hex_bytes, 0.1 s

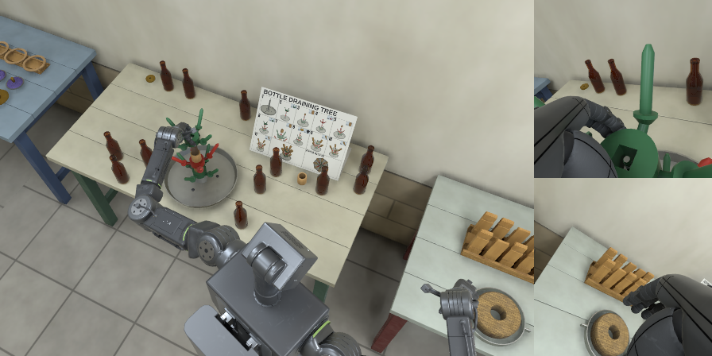R 495 1291 433, 0 100 0, 70 0 71, 81, tips 13 -10 103, 18 89 104, 3 90 105, -11 90 102, -24 88 86. L -309 1441 1117, 38 91 13, 34 -1 -94, 52, tips 13 -7 105, 19 -71 105, 5 -72 105, -8 -36 47, -18 -35 43. Base. Camera 1727, -1 84 54, 100 1 0

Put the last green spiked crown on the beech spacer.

8008008008008008000008008008008008008008008008008008008008008008007FA8058188008008008A3800800800800800800800800800800800800800800800800800800
